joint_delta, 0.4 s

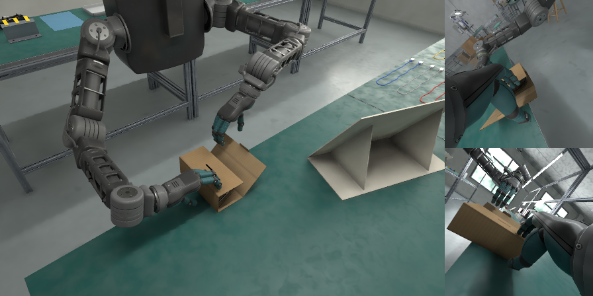R joints 43 32 -21 62 112 -88 -81, 603 -223 855, 5 61 -79, 4 79 61, 65, tips 15 7 124, 21 87 126, 4 87 125, -12 88 122. L joints 81 28 -80 96 97 -62 -24, 487 -45 903, 0 0 -100, -2 100 0, 75, tips 15 -2 124, 21 -92 125, 4 -92 125, -12 -93 121. Torso joints 231. Base. Camera 1070 -518 1492, -60 46 -66, 60 80 1

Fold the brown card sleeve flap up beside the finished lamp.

R496502493502489503504485t500500500i500500500m500484498r500500500 L467567502537502507460501t500500500i500499501m500500501r500500500 B500500500
